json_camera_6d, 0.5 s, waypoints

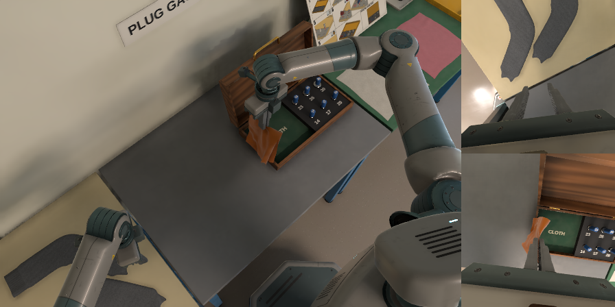R 106 -95 1161, 3 45 89, 75 -60 28, 3. L -255 271 1010, 4 45 89, -37 -83 43, 50. Base. Camera 1176, -3 -44 -90
{"right": {"position": [0.106, -0.095, 1.161], "rotation": [-0.659, -0.663, 0.356, 0.752, -0.599, 0.276], "gripper": 0.003}, "left": {"position": [-0.255, 0.271, 1.010], "rotation": [-0.930, 0.343, -0.130, -0.365, -0.827, 0.428], "gripper": 0.050}, "base": [0.000, 0.000, 0.000]}

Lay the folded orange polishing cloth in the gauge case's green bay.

{"right": {"position": [0.162, -0.108, 1.251], "rotation": [-0.658, -0.663, 0.356, 0.752, -0.601, 0.271], "gripper": 0.005}, "left": {"position": [-0.255, 0.271, 1.010], "rotation": [-0.930, 0.344, -0.130, -0.365, -0.827, 0.428], "gripper": 0.050}, "base": [0.000, 0.000, 0.000]}
